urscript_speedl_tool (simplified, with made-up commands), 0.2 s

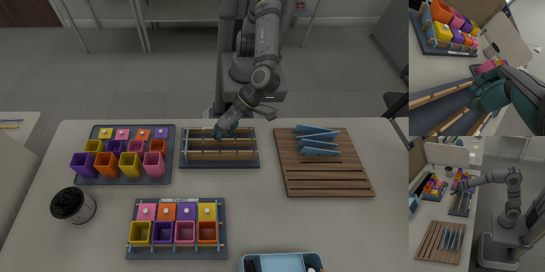R 57 575 378, -9 100 -1, -88 -8 -47, 16, tips 13 25 104, 20 54 105, 5 54 105. Base. Camera 694, -1 83 55, 100 1 0

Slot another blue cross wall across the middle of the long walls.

speedl(in_tool([0.128, -0.193, -0.014, 0.07, 0.06, -0.74]), a=5)
rq_move(203)
set_thumb([0.000, 0.000, 0.000])
set_index([0.000, 0.000, 0.000])
set_middle([0.000, 0.000, 0.000])
set_base([0.000, 0.000, 0.00])
